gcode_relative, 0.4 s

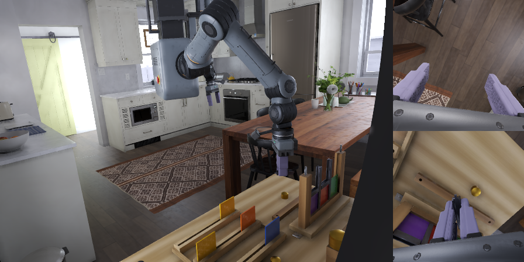R 215 -610 128, 0 0 -100, 35 94 0, 12. L 347 388 219, 10 -9 -99, -79 -61 -2, 94. Base. Camera -281 -1336 520, 26 93 -26, 95 -29 -8

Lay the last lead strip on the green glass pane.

T1 G91 G1 X46.9 Y-25.5 Z46.6 A0.0 B0.2 C16.1 S0.0
